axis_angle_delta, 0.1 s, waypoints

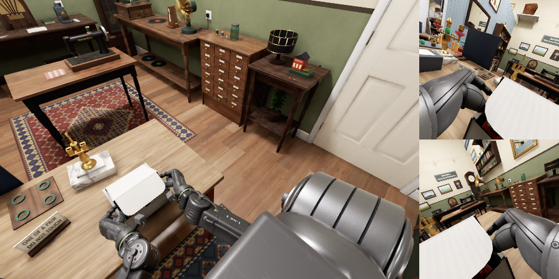R 510 -188 109, 77 48 -41, 58 -80 16, 0, tips 8 30 104, 14 45 106, 5 38 53, -8 36 47, -18 35 43. L 507 -26 110, 78 -46 -42, -56 -82 -15, 0, tips 8 -30 104, 14 -46 106, 5 -38 53, -8 -36 47, -19 -35 43. Base. Head -43 45. Camera 110 -57 692, 51 -48 -71, -69 -73 0

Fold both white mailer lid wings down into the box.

right position: 0.0 0.0 -0.4; rotation: -0.19 0.64 0.75 0.9; thumb: -0.2 2.1 -0.9; index: 0.4 -2.1 -0.9; middle: 0.0 0.0 0.0; ring: 0.0 0.0 0.0; little: 0.1 -0.1 0.0
left position: 0.0 0.1 -0.3; rotation: 0.18 0.83 -0.53 1.1; gripper: 0.1; thumb: -0.2 -2.2 -1.0; index: 0.3 2.1 -1.0; middle: 0.0 0.0 0.0; ring: 0.0 0.1 0.0; little: 0.0 0.0 0.0
base: 0.0 -0.1 0.0
head: 0.3 0.0
